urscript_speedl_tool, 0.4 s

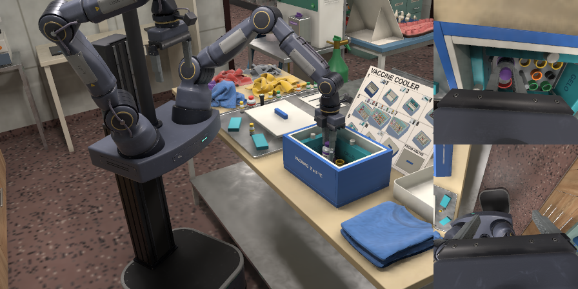R -153 379 1134, 0 100 0, -59 0 -81, 110. L 324 784 1376, 0 100 -1, 45 0 -89, 24. Base. Camera 883, -5 48 88, 100 10 0

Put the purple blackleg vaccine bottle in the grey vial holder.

speedl(in_tool([0.000, 0.000, 0.000, 0.00, 0.00, 0.00]), a=5) # right
rq_move(0) # right
speedl(in_tool([0.000, -0.001, 0.014, 0.00, 0.00, 0.00]), a=5) # left
rq_move(174) # left
set_base([0.000, 0.000, 0.000])
